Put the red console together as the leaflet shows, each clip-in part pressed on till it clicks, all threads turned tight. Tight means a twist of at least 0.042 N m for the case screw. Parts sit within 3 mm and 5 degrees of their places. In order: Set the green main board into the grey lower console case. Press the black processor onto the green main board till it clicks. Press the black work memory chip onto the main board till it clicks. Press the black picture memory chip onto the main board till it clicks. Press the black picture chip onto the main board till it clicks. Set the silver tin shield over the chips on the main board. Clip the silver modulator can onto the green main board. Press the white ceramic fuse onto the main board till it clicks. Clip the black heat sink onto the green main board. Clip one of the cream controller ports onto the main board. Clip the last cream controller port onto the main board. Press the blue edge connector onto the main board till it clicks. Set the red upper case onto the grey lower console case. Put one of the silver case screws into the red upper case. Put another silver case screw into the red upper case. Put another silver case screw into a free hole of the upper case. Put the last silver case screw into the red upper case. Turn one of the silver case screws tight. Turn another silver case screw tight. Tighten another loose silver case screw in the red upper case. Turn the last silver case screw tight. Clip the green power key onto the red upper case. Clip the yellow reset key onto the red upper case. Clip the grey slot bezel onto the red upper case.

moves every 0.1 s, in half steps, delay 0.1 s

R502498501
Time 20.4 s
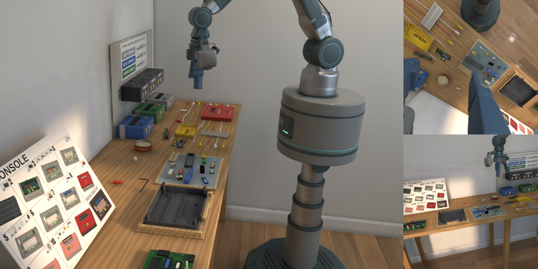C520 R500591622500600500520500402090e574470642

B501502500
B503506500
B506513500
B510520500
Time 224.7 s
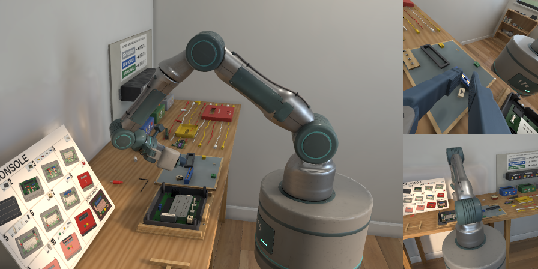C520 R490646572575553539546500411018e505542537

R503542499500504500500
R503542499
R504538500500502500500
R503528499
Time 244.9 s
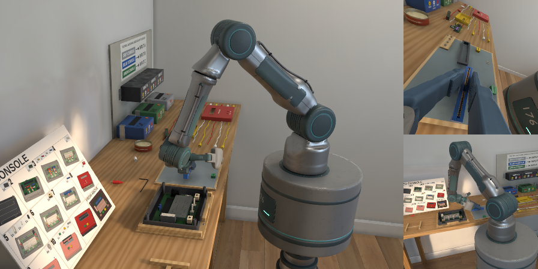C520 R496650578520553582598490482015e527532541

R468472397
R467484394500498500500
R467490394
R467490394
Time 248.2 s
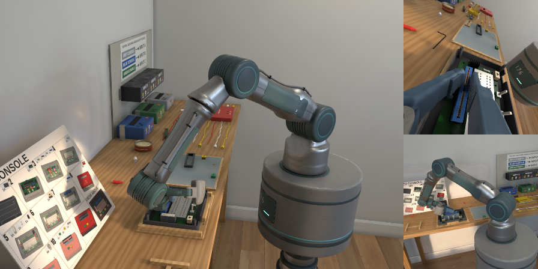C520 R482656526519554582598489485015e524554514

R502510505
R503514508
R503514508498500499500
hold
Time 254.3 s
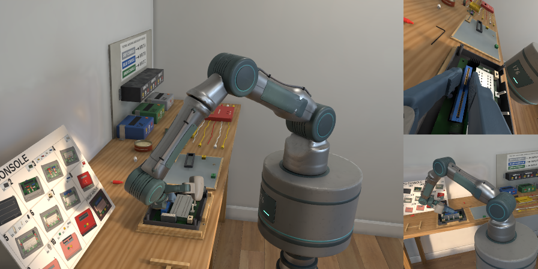C520 R482656526522557579598484485019e524553516

R502496501502500510500
R501496503500498509500
R501496503501500507500
R504494502502500505500
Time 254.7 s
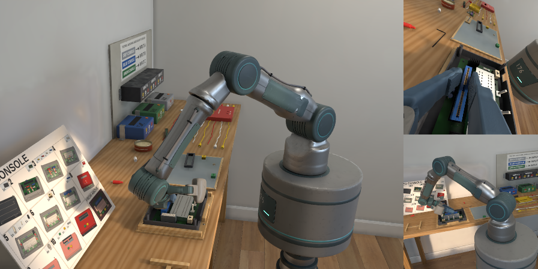C520 R482655526517558580598491485019e526551515

R502494501500500504500
R501492503
R501492503
hold
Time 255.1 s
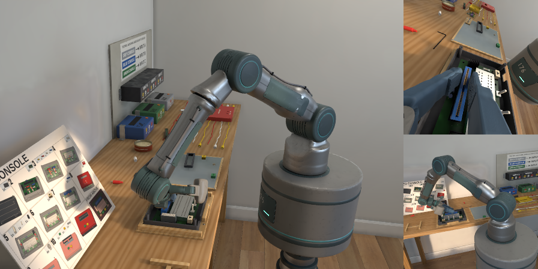C520 R482655526516558580599493485019e526550515

hold
hold
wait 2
R501490503
R504482502500500500493
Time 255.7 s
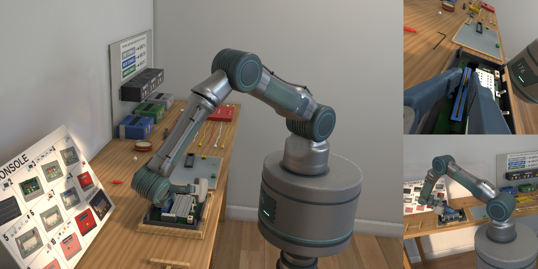C520 R482654526516558580599493485019e526550515

R507480499497500501500
R513484495494500504500
R525492489490502507500
R535500486485502508500
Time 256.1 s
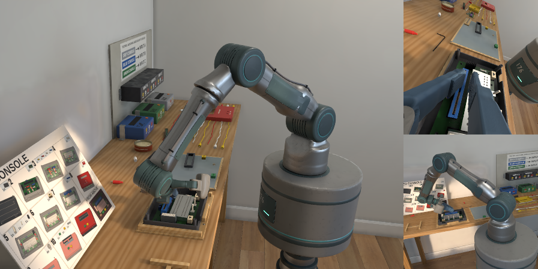C520 R485651524515561578599495485012e529545516

R537504482482502509500
R534502483484502510500
R525506489488502508500
R513510495
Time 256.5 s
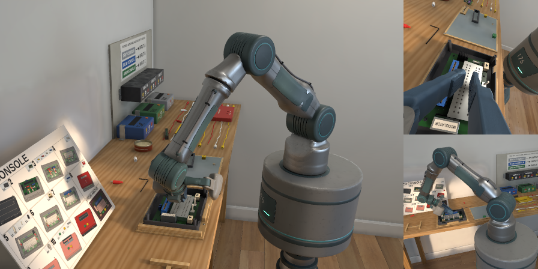C520 R491653521511570571599500484012e535538517

hold
hold
hold
hold
hold
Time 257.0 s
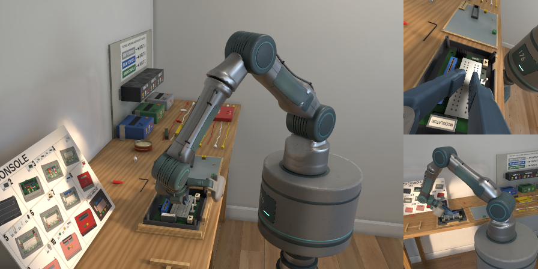C520 R492654520512570570599500484012e535538517

R504502502
R504504502
R501504503
R501504503
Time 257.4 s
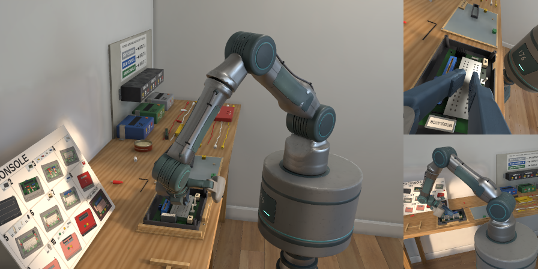C520 R492655520512570570599500484012e535539517

R501504503
R503502503
R500502504
hold
R497502505
hold
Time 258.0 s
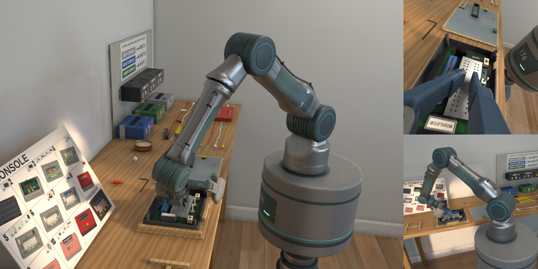C520 R492655520512570570599500484012e534539517

R497502505
R499504506
R499504506
hold
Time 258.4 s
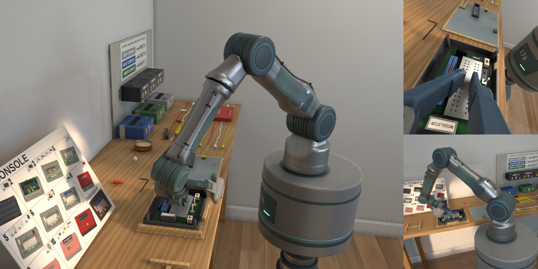C520 R491655521512570570599500484012e534540517

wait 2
R500502504
R500498504
R500490504
R503484503
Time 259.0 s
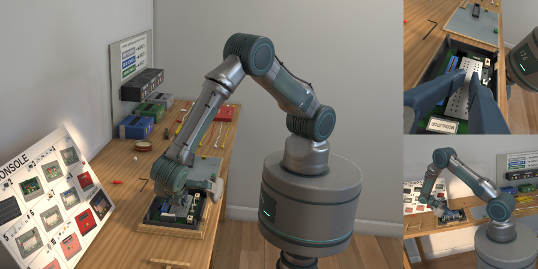C520 R491655521512570570599499484012e534539517

R504486502
hold
hold
hold
hold
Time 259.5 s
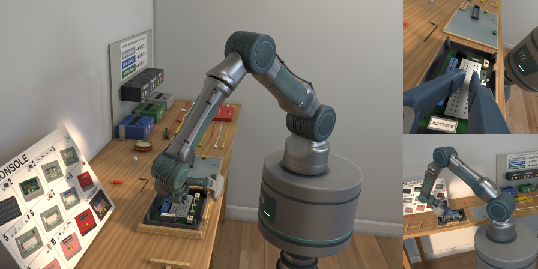C520 R491654521512570570599500484012e535538518

R496488505
R487482505
R472484507
R460492510
R455496512
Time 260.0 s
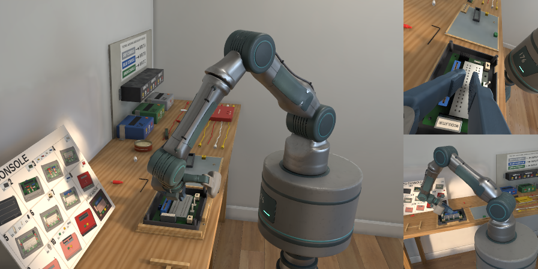C520 R487651522512571570599500484012e533539519

R455500512
R469504510
R484508506
R495508502
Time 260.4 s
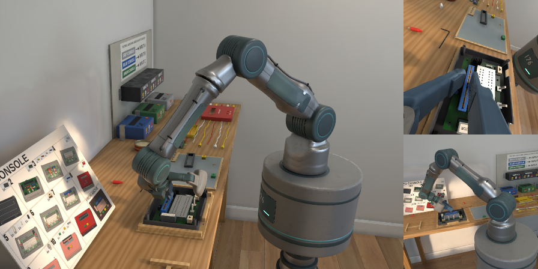C520 R479652523512570570599499484012e529543520

R499508502
R501506503
R502508505
R503512508
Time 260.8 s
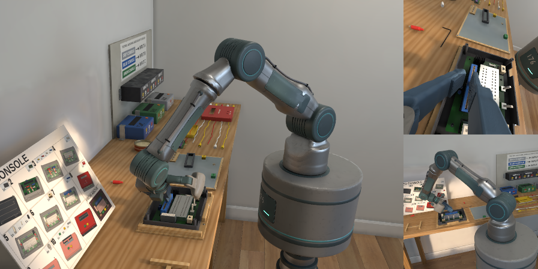C520 R478654523512570570599500484012e528544520

R503516508
hold
hold
hold
hold
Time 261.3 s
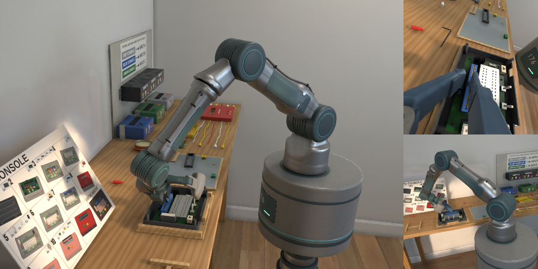C520 R478654523512570570599500484012e528544519

R502506505
R503496503
R503486503
R503478503
R504480502
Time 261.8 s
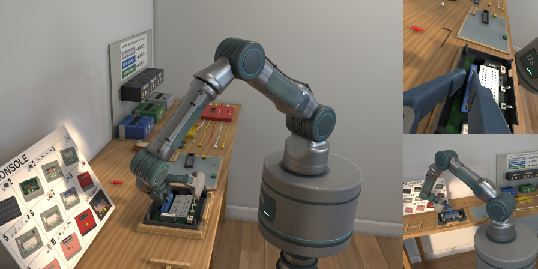C520 R478652524512570570599500484012e529542520

R502488501
hold
hold
hold
R503488503
